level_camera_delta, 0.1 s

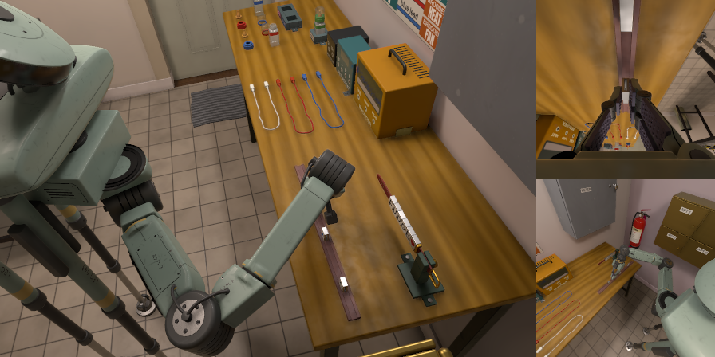R 50 764 602, -9 89 45, -98 0 -20, 10. Base. Camera 1662, -7 75 66, 100 9 0

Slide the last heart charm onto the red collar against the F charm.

R502477502499494494490
